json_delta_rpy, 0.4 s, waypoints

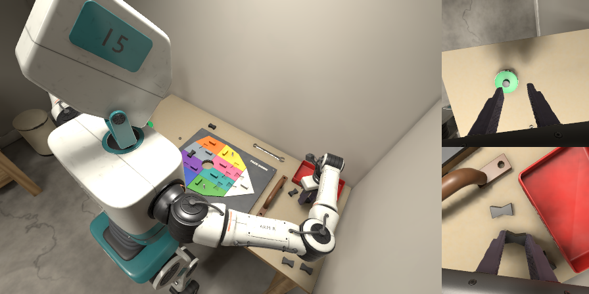R 510 -449 19, -1 0 -100, 79 -61 0, 37. L 379 390 137, 0 -1 -100, 100 6 0, 46. Base. Camera -92 -421 882, 52 38 -76, 63 -78 5

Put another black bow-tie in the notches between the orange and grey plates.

{"right": {"position": {"x": -2.0, "y": 21.8, "z": 74.8}, "rotation": {"roll": 0.2, "pitch": -0.3, "yaw": 1.7}, "grip": 0.00}, "left": {"position": {"x": 0.0, "y": 0.1, "z": 0.0}}}
